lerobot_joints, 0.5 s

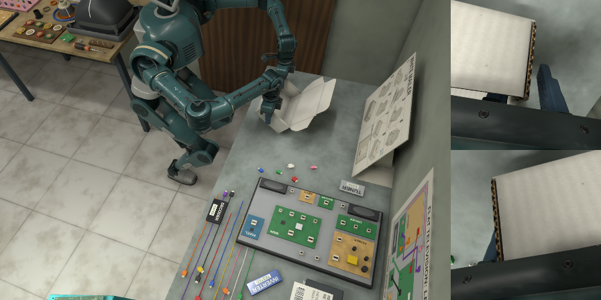R joints 90 36 -93 92 90 -88 58, 494 -157 797, 0 0 -100, 2 100 0, 31. L joints 91 20 -94 84 92 -87 63, 497 53 799, 0 0 -100, 2 100 0, 30. Torso joints 242. Base. Camera 705 -1056 1876, -25 52 -81, 94 33 -7
{"right_j1.pos": 90.5, "right_j2.pos": 35.9, "right_j3.pos": -92.9, "right_j4.pos": 92.3, "right_j5.pos": 90.4, "right_j6.pos": -87.7, "right_j7.pos": 57.5, "right_grip.pos": 28, "left_j1.pos": 91.2, "left_j2.pos": 19.6, "left_j3.pos": -93.6, "left_j4.pos": 83.6, "left_j5.pos": 91.7, "left_j6.pos": -86.9, "left_j7.pos": 62.8, "left_grip.pos": 28, "t1.pos": 241.8, "forward.pos": 0.0, "left.pos": 0.0, "turn_left.pos": 0.0}

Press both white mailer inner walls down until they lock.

{"right_j1.pos": 91.3, "right_j2.pos": 32.7, "right_j3.pos": -93.5, "right_j4.pos": 90.7, "right_j5.pos": 90.9, "right_j6.pos": -87.4, "right_j7.pos": 59.0, "right_grip.pos": 24, "left_j1.pos": 92.2, "left_j2.pos": 16.1, "left_j3.pos": -94.8, "left_j4.pos": 80.8, "left_j5.pos": 93.2, "left_j6.pos": -86.2, "left_j7.pos": 63.2, "left_grip.pos": 28, "t1.pos": 239.8, "forward.pos": 0.0, "left.pos": -0.2, "turn_left.pos": 0.0}
